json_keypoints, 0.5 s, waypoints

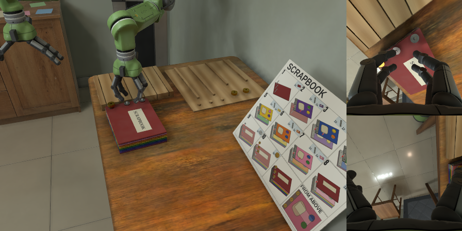R 548 -299 198, 0 0 -100, -7 100 0, 126, tips 18 -100 127, 18 103 129, -18 101 129, -18 -103 128. L 565 39 87, 0 1 -100, 22 98 1, 35, tips 18 26 147, 18 -25 147, -18 -25 147, -18 26 146. Base. Camera 1448 226 654, -81 -3 -59, -4 100 0
{"right": {"points": [548.1, -299.4, 317.7, 553.8, -372.3, 197.7, 542.9, -226.6, 197.6], "thumb": [18.5, -99.8, 127.5], "index": [18.4, 102.8, 128.8], "middle": [-18.4, 101.2, 129.3], "ring": [-18.4, -102.5, 128.4]}, "left": {"points": [564.8, 38.5, 207.3, 571.4, 66.3, 87.6, 559.3, 12.5, 87.1], "thumb": [18.0, 25.7, 146.6], "index": [18.4, -25.4, 146.8], "middle": [-18.4, -25.2, 146.7], "ring": [-18.4, 25.6, 146.5]}, "base": [0.0, 0.0, 0.000]}

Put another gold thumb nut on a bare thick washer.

{"right": {"points": [548.2, -299.2, 317.5, 554.0, -372.3, 197.7, 543.1, -226.6, 197.4], "thumb": [18.5, -100.6, 126.7], "middle": [-18.4, 101.9, 128.8]}, "left": {"points": [505.0, 228.3, 206.5, 499.2, 254.9, 86.4, 509.9, 201.1, 86.5], "thumb": [18.0, 25.9, 146.6], "index": [18.4, -24.9, 146.4], "middle": [-18.4, -24.6, 146.6], "ring": [-18.4, 25.8, 146.4]}, "base": [-0.1, 0.0, 0.000]}
